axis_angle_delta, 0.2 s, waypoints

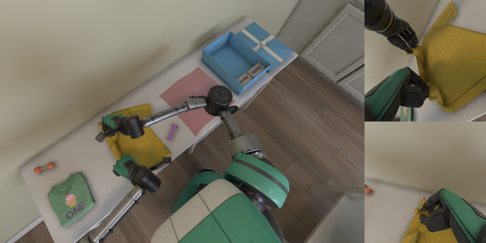R 651 -44 82, 19 48 -85, 95 -32 3, 2, tips 15 41 123, 20 58 126, 4 58 125, -12 53 122, -28 54 109. L 488 26 50, 12 40 -91, -96 27 0, 0, tips 17 -49 121, 18 -60 127, 4 -52 123, -12 -49 122, -28 -51 109. Base. Camera 286 -67 759, 19 -28 -94, -82 -57 1

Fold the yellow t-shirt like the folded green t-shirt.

right position: -0.3 -1.4 -1.0; rotation: 0.96 -0.22 -0.15 5.3; gripper: 0.0; thumb: 0.1 1.2 -0.4; index: 0.0 -0.9 -0.3; middle: 0.0 -0.4 -0.2; ring: 0.0 0.1 0.0; little: 0.0 0.0 0.0
left position: -0.2 -0.7 -0.4; rotation: 0.95 -0.31 0.00 3.1; thumb: 0.3 -2.2 -1.2; index: 0.2 2.4 -0.9; middle: 0.0 0.5 -0.3; ring: 0.0 0.0 0.0; little: 0.0 0.0 0.0
base: 0.0 0.0 0.0
